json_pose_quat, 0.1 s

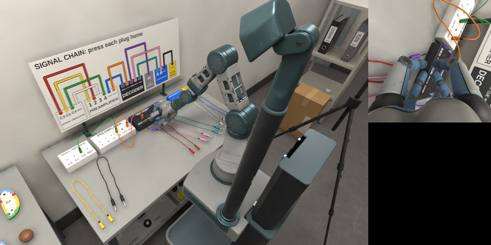R 566 -13 76, 56 39 -73, 83 -29 48, 24, tips 0 -22 158, 22 0 158, 0 22 157, -21 0 158. Base. Camera -173 575 965, 48 -54 -70, -71 -70 6
{"arm": {"position": [0.566, -0.013, 0.076], "rotation": [0.032, 0.717, 0.593, 0.364], "gripper": 0.024, "thumb": [0.000, -0.022, 0.158], "index": [0.022, 0.000, 0.158], "middle": [0.000, 0.022, 0.157], "ring": [-0.021, 0.000, 0.158]}, "base": [0.000, 0.000, 0.000]}

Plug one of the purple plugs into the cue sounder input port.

{"arm": {"position": [0.564, -0.009, 0.067], "rotation": [0.033, 0.717, 0.594, 0.363], "thumb": [0.000, -0.021, 0.158], "index": [0.021, 0.000, 0.158]}}
